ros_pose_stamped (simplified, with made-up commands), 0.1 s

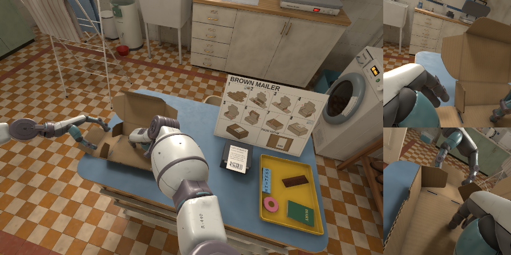R 784 -4 21, -1 1 -100, 24 97 1, 66, tips 21 -1 152, 22 115 155, 8 54 91. L 774 202 54, 3 -74 -67, -100 -4 -1, 82, tips 21 -6 153, 30 -109 155, 6 -109 155. Base. Camera 443 -298 730, 60 14 -79, 28 -96 5
right_pose: {position: {x: 0.7838, y: -0.0039, z: 0.0214}, orientation: {x: -0.119, y: -0.993, z: -0.005, w: 0.006}}
right_gripper: {position: 0.0657}
right_thumb: {thumb_x: 0.0210, thumb_y: -0.0014, thumb_z: 0.1525}
right_index: {index_x: 0.0218, index_y: 0.1155, index_z: 0.1545}
right_middle: {middle_x: 0.0084, middle_y: 0.0540, middle_z: 0.0914}
left_pose: {position: {x: 0.7737, y: 0.2025, z: 0.0536}, orientation: {x: 0.660, y: -0.634, z: 0.293, w: 0.278}}
left_gripper: {position: 0.0822}
left_thumb: {thumb_x: 0.0213, thumb_y: -0.0065, thumb_z: 0.1533}
left_index: {index_x: 0.0302, index_y: -0.1088, index_z: 0.1545}
left_middle: {middle_x: 0.0061, middle_y: -0.1093, middle_z: 0.1546}
base: {forward: 0.0000, left: 0.0000, turn_left: 0.000}

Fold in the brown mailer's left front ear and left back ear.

right_pose: {position: {x: 0.7863, y: -0.0032, z: 0.0192}, orientation: {x: -0.121, y: -0.993, z: -0.005, w: 0.004}}
right_gripper: {position: 0.0635}
right_thumb: {thumb_x: 0.0212, thumb_y: 0.0008, thumb_z: 0.1528}
right_index: {index_x: 0.0210, index_y: 0.1155, index_z: 0.1545}
right_middle: {middle_x: 0.0085, middle_y: 0.0541, middle_z: 0.0908}
left_pose: {position: {x: 0.7758, y: 0.2030, z: 0.0529}, orientation: {x: 0.660, y: -0.634, z: 0.293, w: 0.278}}
left_gripper: {position: 0.0820}
left_thumb: {thumb_x: 0.0210, thumb_y: -0.0071, thumb_z: 0.1533}
left_index: {index_x: 0.0302, index_y: -0.1090, index_z: 0.1545}
left_middle: {middle_x: 0.0060, middle_y: -0.1095, middle_z: 0.1546}
base: {forward: -0.0001, left: 0.0000, turn_left: 0.000}
